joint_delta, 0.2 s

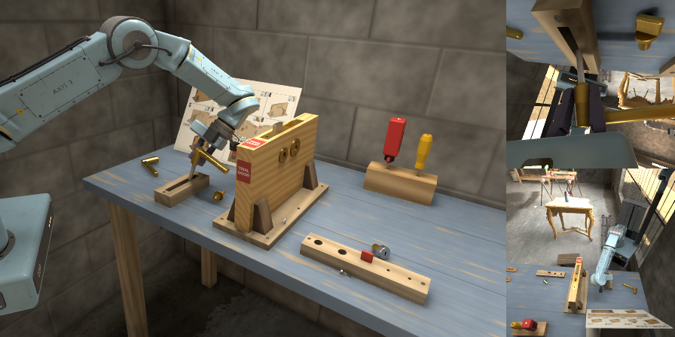R joints -16 56 -1 70 -137 -114 11, 561 153 106, -62 -8 -78, 52 -78 -34, 23. Torso joints 482. Base. Camera 353 -684 486, 36 83 -42, 92 -38 5

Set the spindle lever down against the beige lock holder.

R492509497510488531489477 T499 B500500500
